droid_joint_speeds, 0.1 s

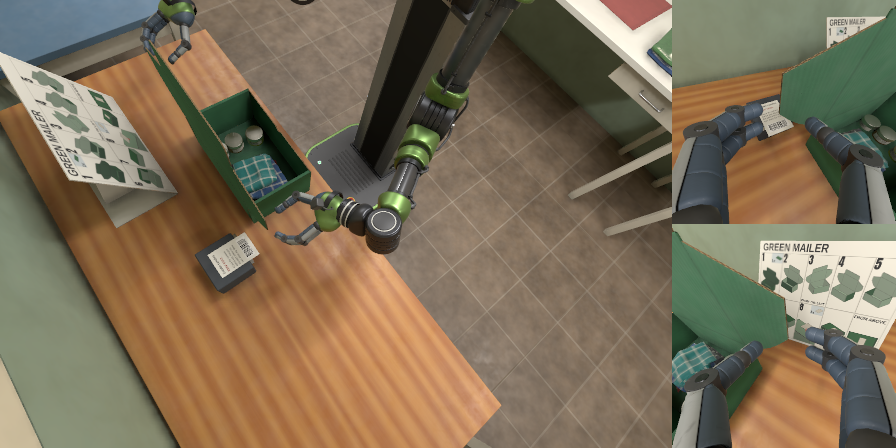R joints 33 12 87 73 -107 21, 611 -309 241, 79 44 -42, 48 -87 0, 47, tips 0 -32 146, 12 32 147, -12 31 147. L joints 28 10 90 73 -103 23, 618 267 242, 79 -45 -42, -49 -87 0, 46, tips 0 32 145, 12 -31 147, -12 -31 147. Torso joints 715. Base. Camera 728 479 934, -28 -19 -94, -79 60 12

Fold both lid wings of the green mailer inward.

[-0.05, 0.21, -0.27, -0.02, -0.06, -0.10, 0.63, 0.000, 0.000, 0.000, 0.000, 0.000, 0.000, 0.000, 0.000, 0.000, -0.03, 0.22, -0.29, 0.01, -0.10, -0.11, 0.63, 0.000, 0.000, 0.000, 0.000, 0.000, 0.000, 0.000, 0.000, 0.000, 0.000, 0.000, 0.000, 0.00]
